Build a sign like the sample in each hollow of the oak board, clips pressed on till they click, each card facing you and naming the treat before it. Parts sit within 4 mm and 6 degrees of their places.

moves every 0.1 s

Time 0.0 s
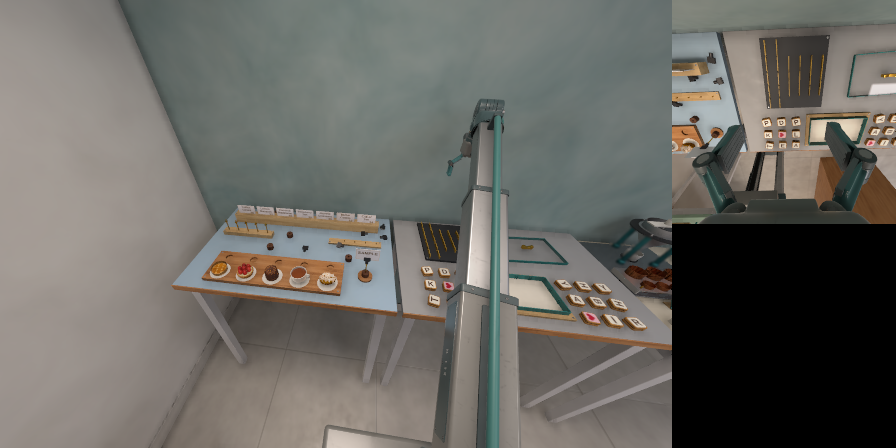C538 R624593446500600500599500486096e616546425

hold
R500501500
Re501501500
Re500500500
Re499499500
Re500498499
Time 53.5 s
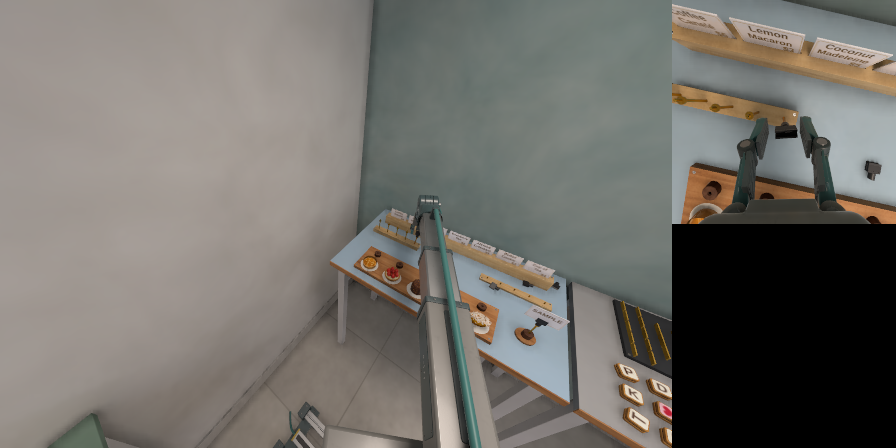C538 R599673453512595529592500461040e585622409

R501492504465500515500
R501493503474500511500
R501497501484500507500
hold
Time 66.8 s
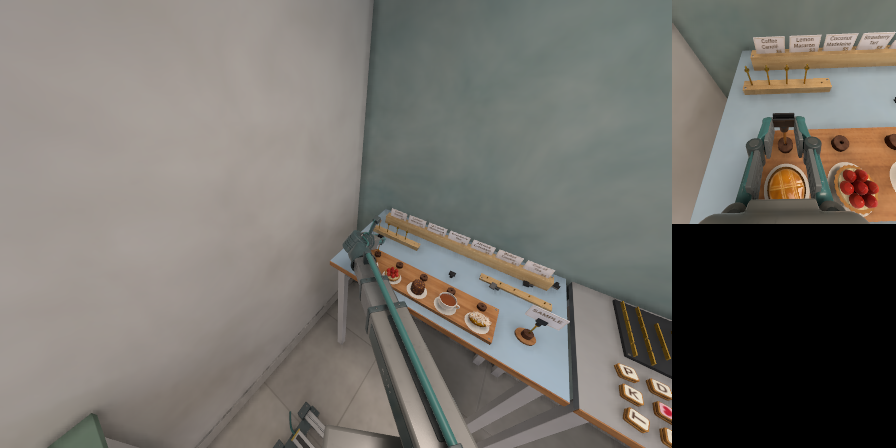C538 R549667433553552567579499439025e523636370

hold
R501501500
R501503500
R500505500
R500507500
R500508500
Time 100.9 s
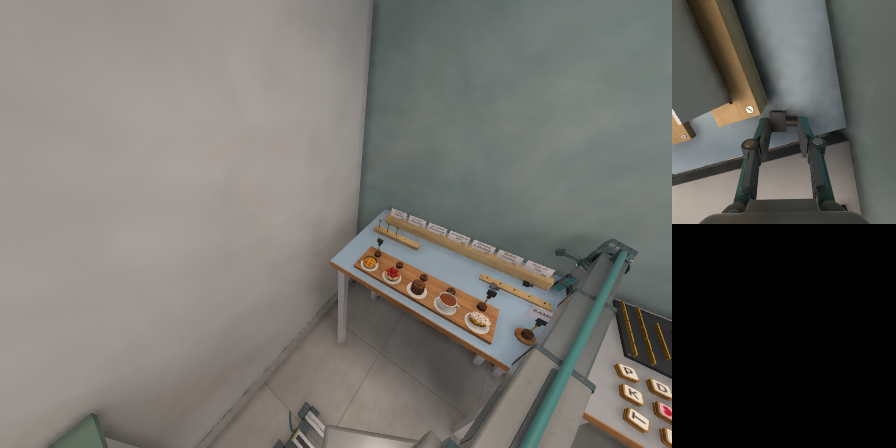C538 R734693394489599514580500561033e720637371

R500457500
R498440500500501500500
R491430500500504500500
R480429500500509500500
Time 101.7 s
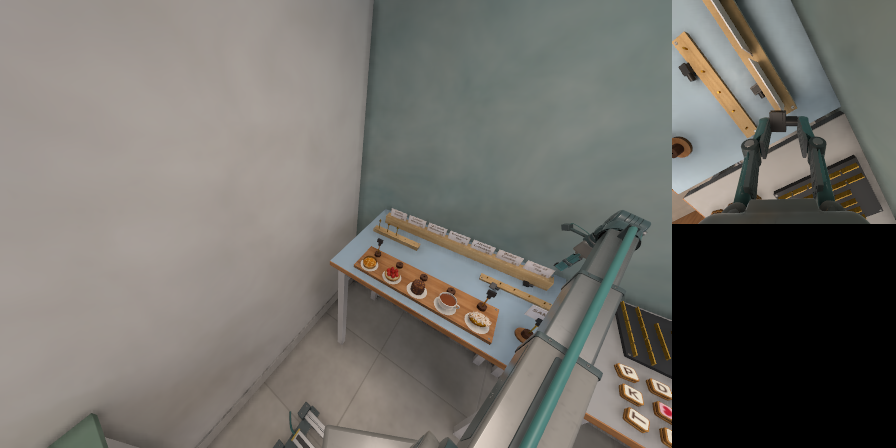C538 R717664395494599516594500535033e705610370

R416517502500541500500
R414523502501543500500
R414525502501543501500
R414526502501543501500
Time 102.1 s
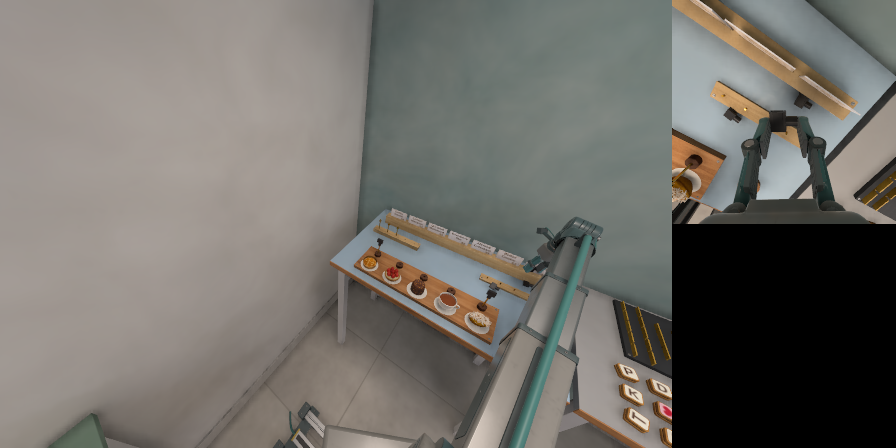C538 R691671395502598517600500491033e676615368

R414526502500543501500
R413526501500543500500
R413526501500543500500
R415525501500542500500
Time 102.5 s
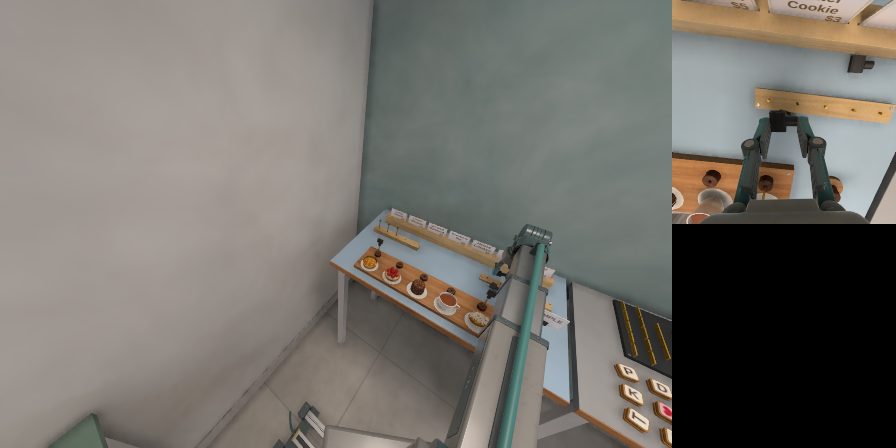C538 R664679395509598515585500447033e647623367

R424524501500538501500
R437524501500532501500
R457527501501522501500
R474531500501513501500
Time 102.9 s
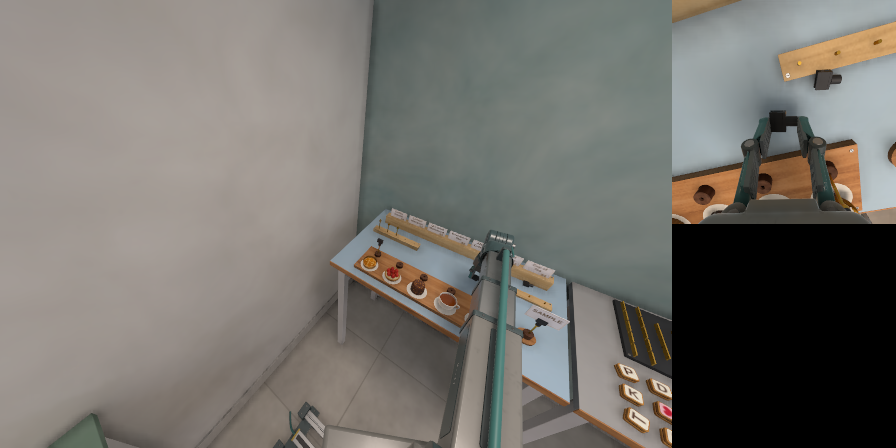C538 R645687395513598511564500423033e625629368

R488530500500506500500
R495525500
R498516500500501500500
hold
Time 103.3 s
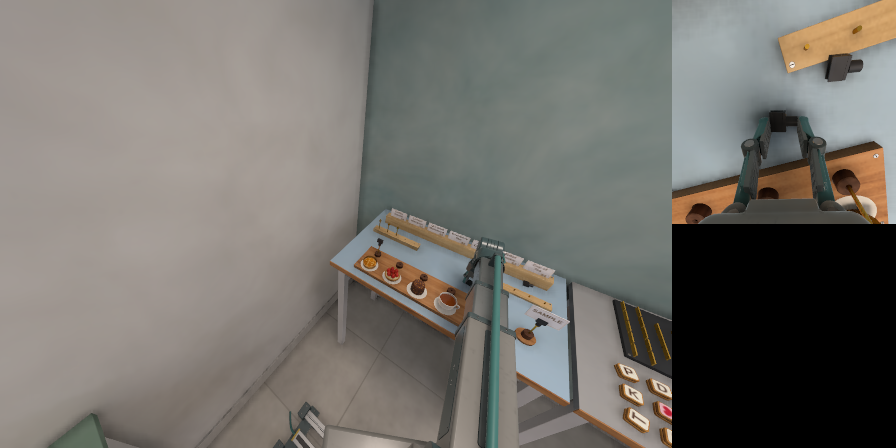C538 R643694395514598511561500421033e622636368

R500503500
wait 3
R500501500500500500515
hold
hold
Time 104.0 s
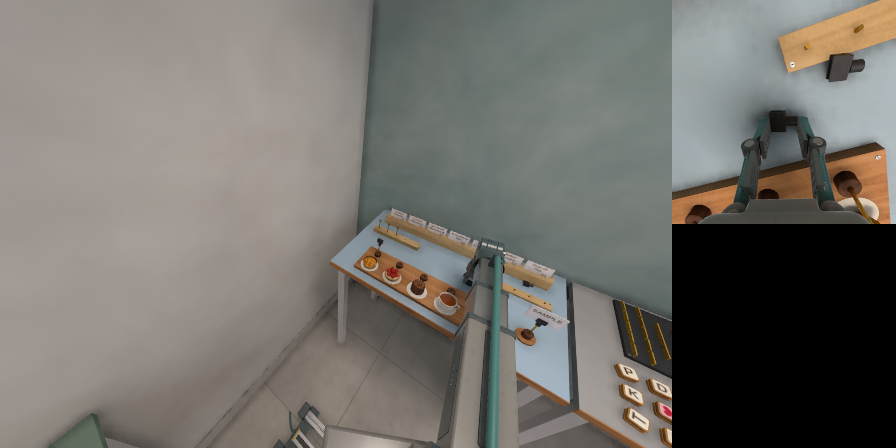C538 R643695395514598511561501421035e622637368

hold
hold
hold
R500499500
R500491500
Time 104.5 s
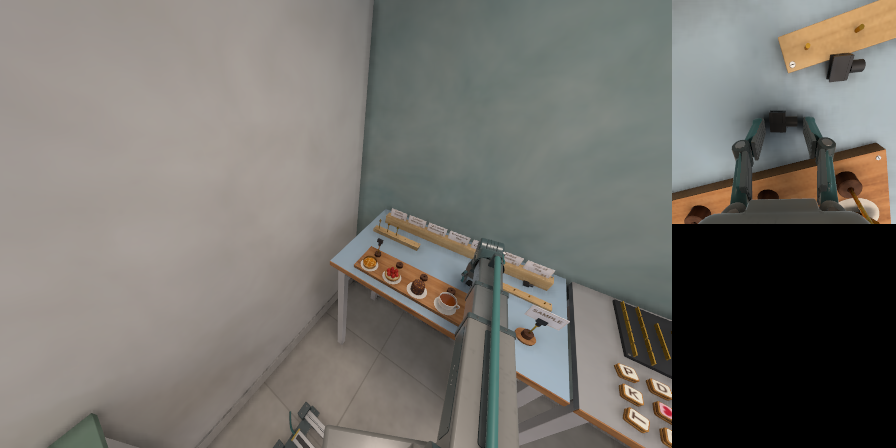C538 R643695395514598511561500421048e622637368

R500484500499499500494
R500481500498496502500
R500484501496490505500
R499490502492481509500
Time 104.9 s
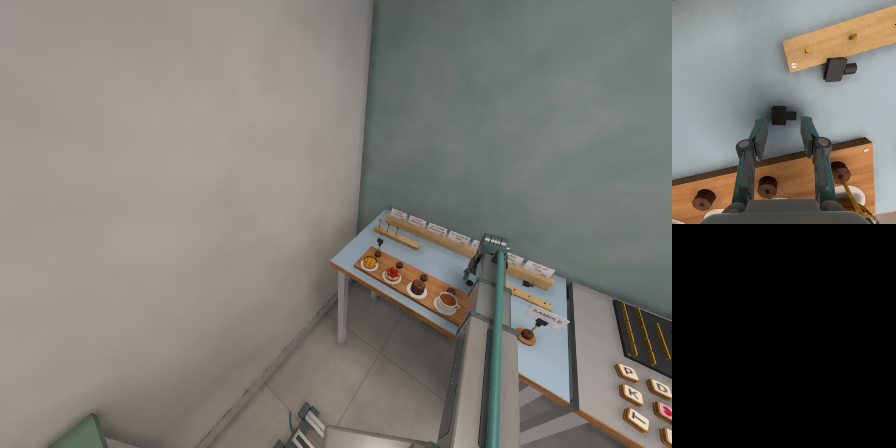C538 R643689396511599509565500424042e623633369

R499495502487472512500
R499498503482464514500
R499499503478459514500
R499499503476456512500
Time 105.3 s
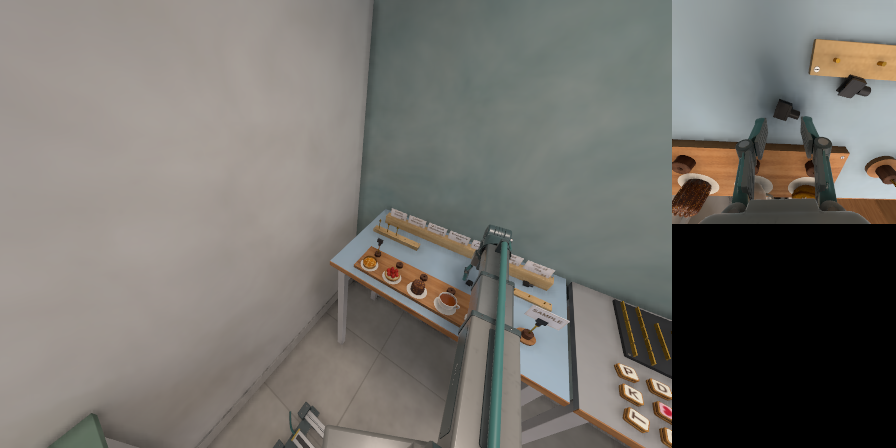C538 R642689396497600492588499453042e630631378

R499499503474455510500
R500499502472454507500
R500499502471454504500
R501498503471454500500
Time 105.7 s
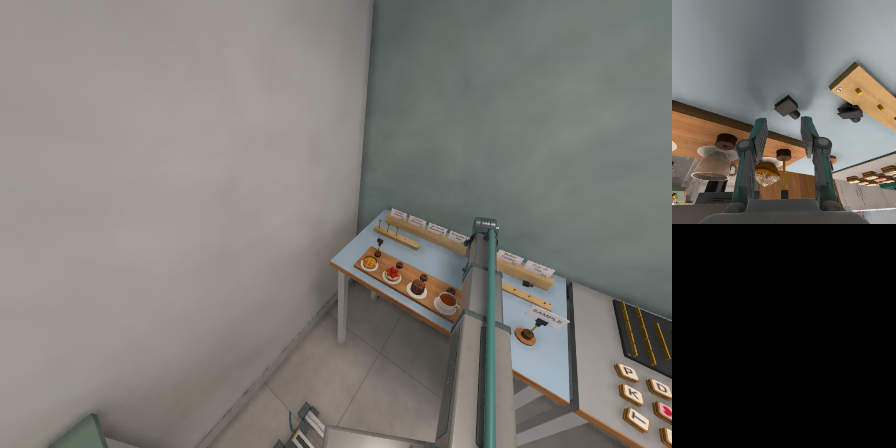C538 R642688397501592462600499501042e631634395

R501498503472455497500
R502497504473457494500
R502498504476460492500
R502498504481467491500
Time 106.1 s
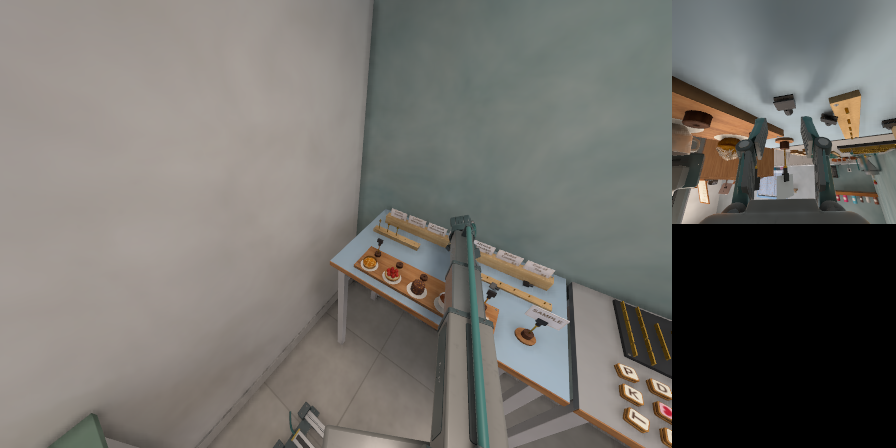C538 R643688398529578444589500545042e619640406

R501499503486475492500
R501498502492485495500
hold
R500500500
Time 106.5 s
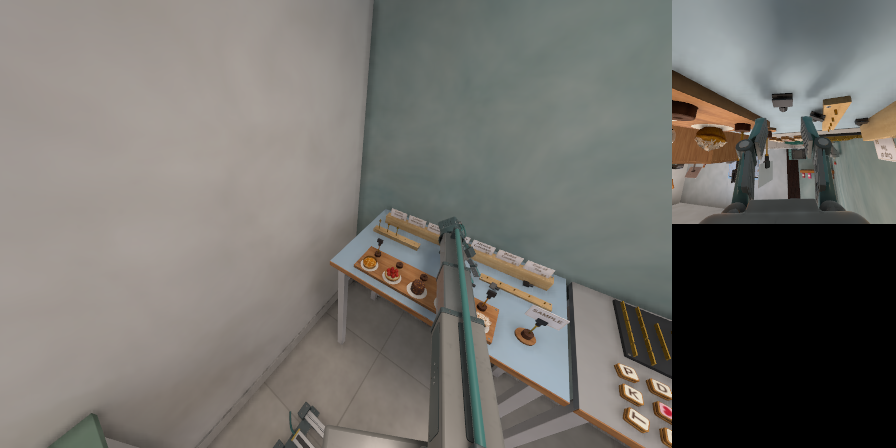C538 R643687399542571444580500560042e610645408

hold
hold
hold
R500507500
R500514500500501500500
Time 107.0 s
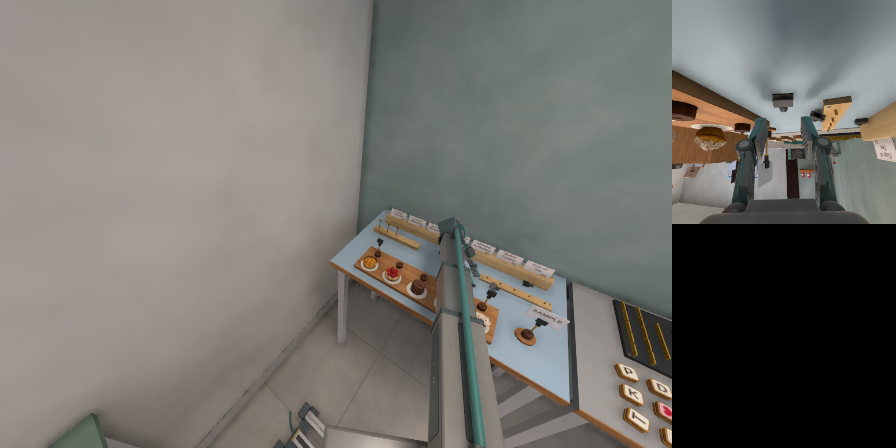C538 R643688398543571444580500560042e610645407

R500519500
R500519500
R500514500
hold
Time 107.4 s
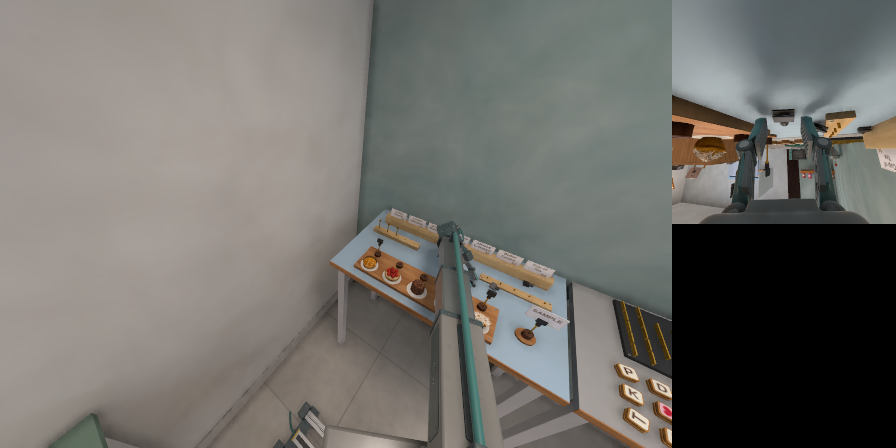C538 R643693398542571443580500560042e610650408

hold
hold
R500500500500500500460
R500500500500500500460
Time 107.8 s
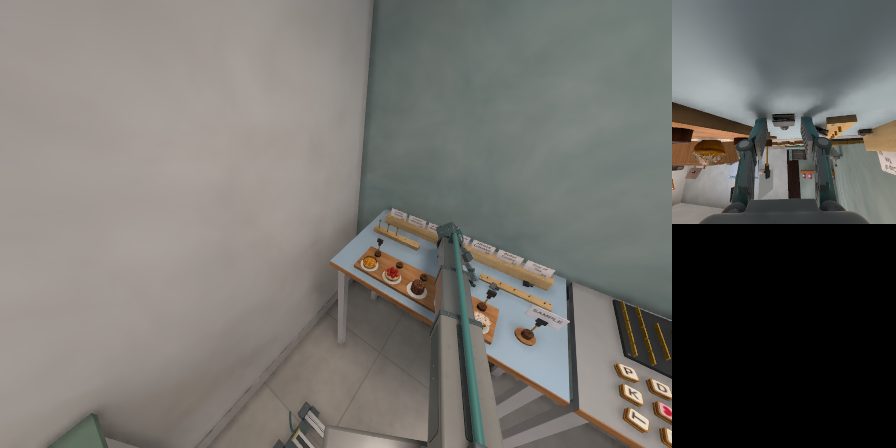C538 R643694398542571443580500560042e610651408

R500500500500500500460
R500500500500500500460
hold
hold
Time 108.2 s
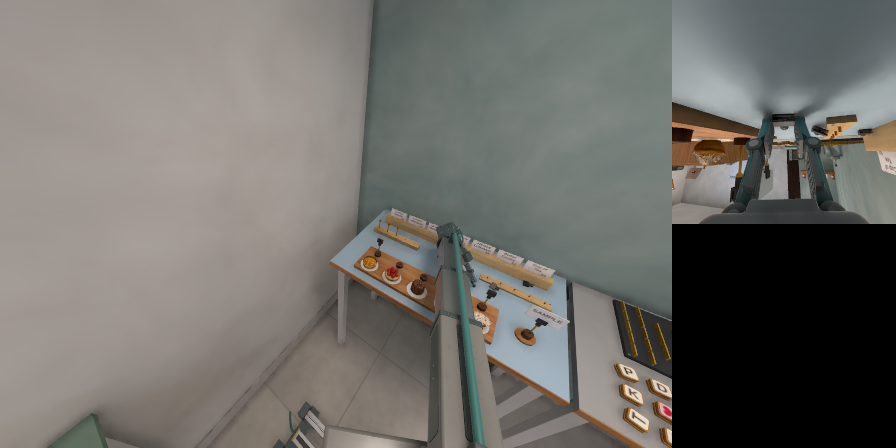C538 R643694398542571443580500560025e610651408

hold
hold
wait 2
R499492501
R497485503502502501500
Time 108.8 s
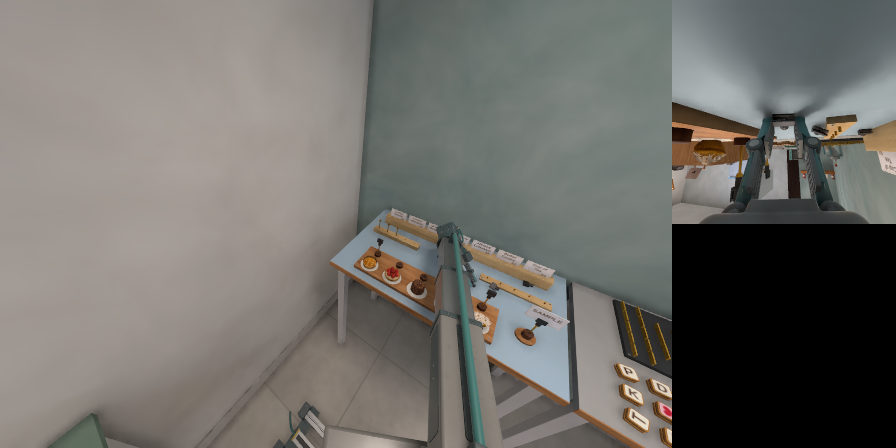C538 R643694399542571443580500560025e610650408

R489480511507505505500
R478481521513510509500
R464481535521516513500
R453481547529520516500
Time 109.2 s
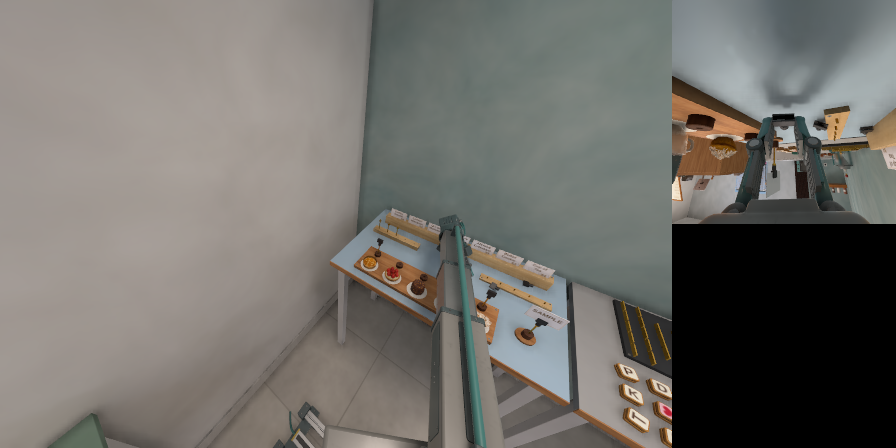C538 R638688404532579448585500553025e611641410

R445479555535524516500
R441478559539526516500
R440478562541526514500
R439477563542527512500
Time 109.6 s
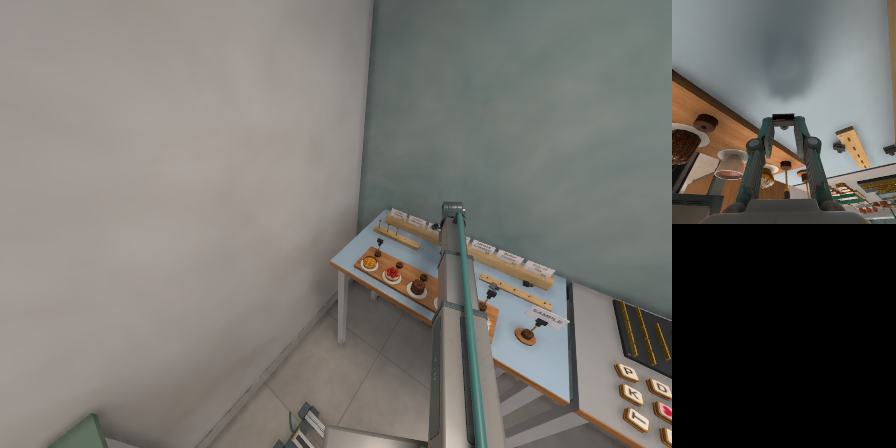C538 R621682421508597478596498529025e608627410

R439476563543527509500
R439475563544527506500
R441475563545527502500
R441475563545526499500
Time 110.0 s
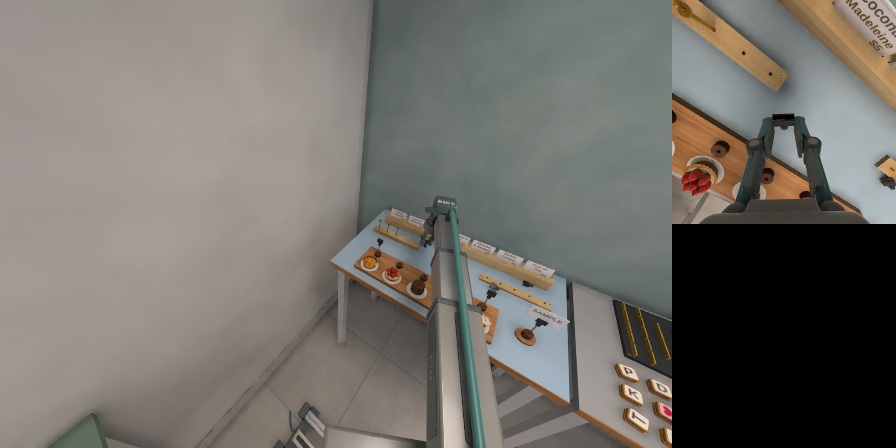C538 R602675440501598521600499500025e595620404

R443474562544526495500
R445475559542525493500
R451479551537522492500
R459486542531518492500
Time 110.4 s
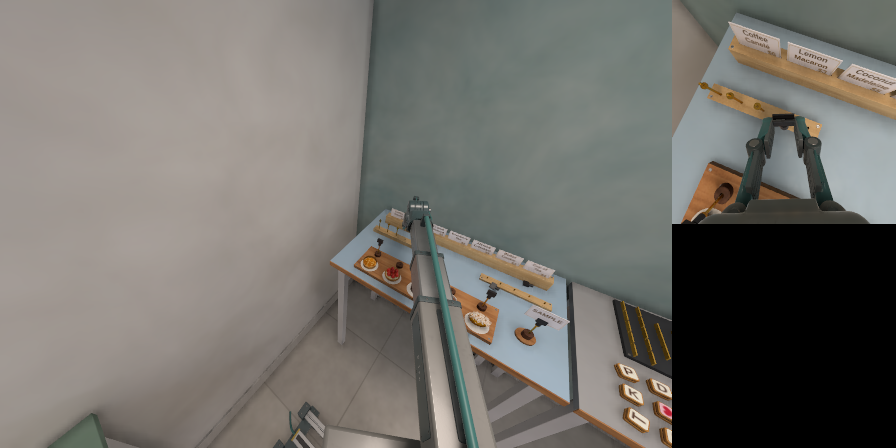C538 R585668458518579558596499472025e572623400

R471498529522512494500
R482508518514507496500
R491510509
hold
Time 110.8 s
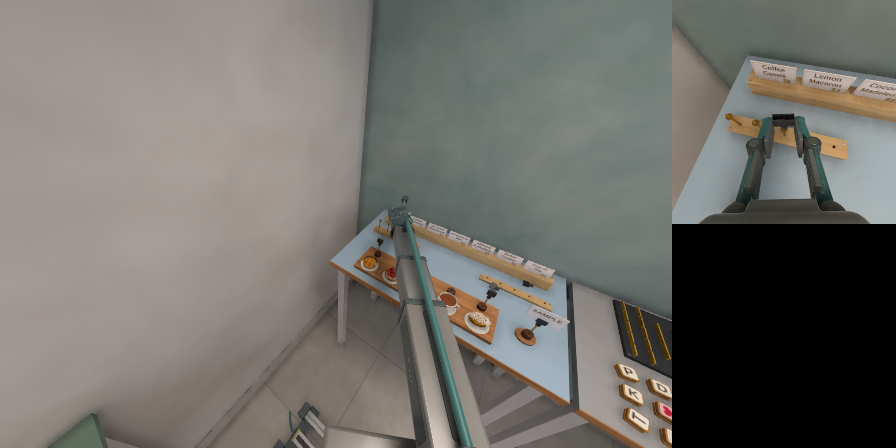C538 R578668466529565570592500462025e560630401

hold
hold
hold
R500506499
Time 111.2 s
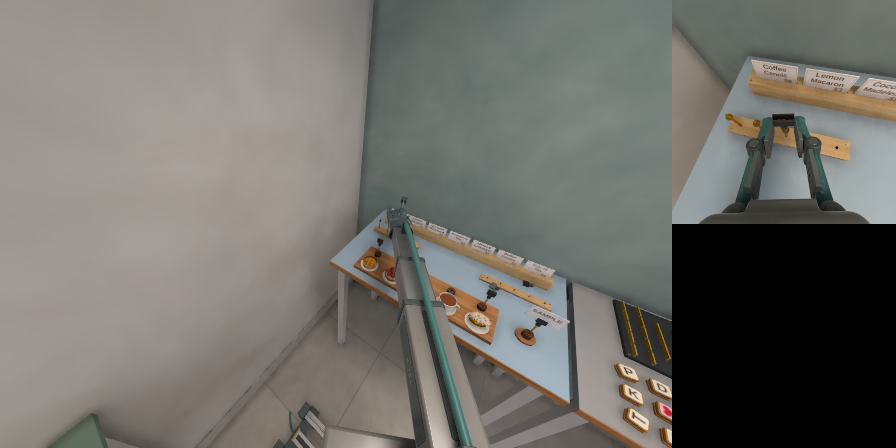C538 R578669466529565571592501462025e559631401

R500512499
R501516499
R501516500
R501515500
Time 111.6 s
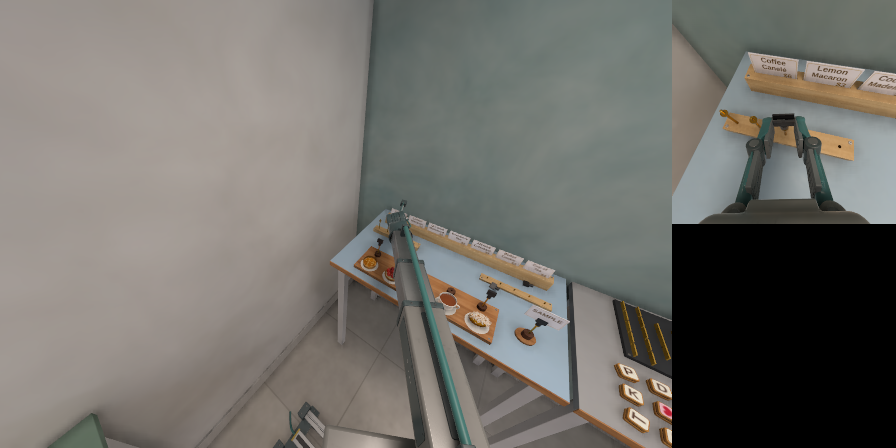C538 R578673466529565571592500462025e560635401

R500513501
R500512501
R500514501
R501514502
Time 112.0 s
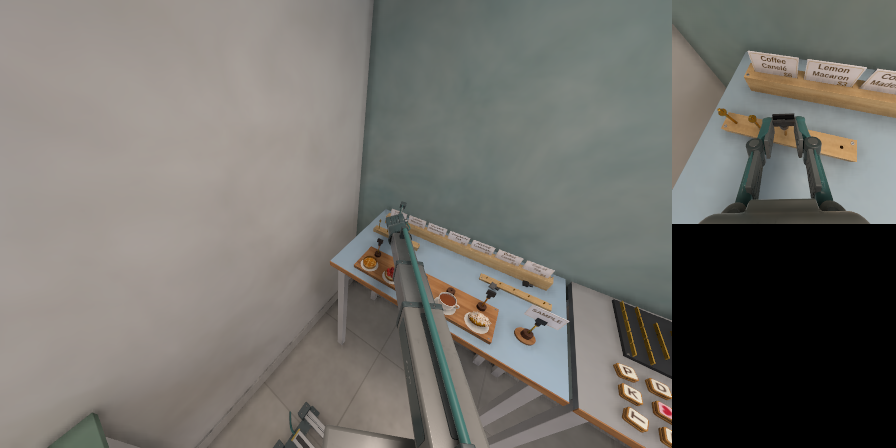C539 R576674466530563572592501461025e558637401

hold
hold
R501513502
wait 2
R500507501
R500502500497501501515
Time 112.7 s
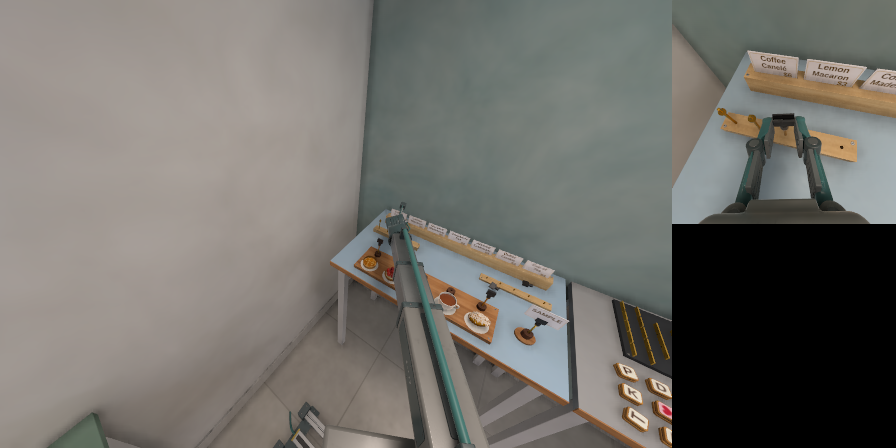C538 R578675467529562572593501462025e560638401

R500500500
hold
hold
R500498499499500500500
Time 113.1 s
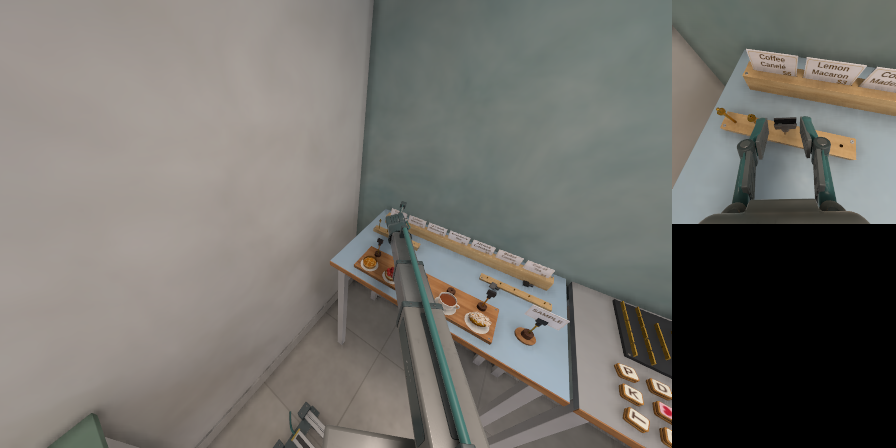C538 R578674466529564571592500461040e559637401

R500499501495500502500
R501499502489500504500
R501497504480500509500
R502497505472500512500
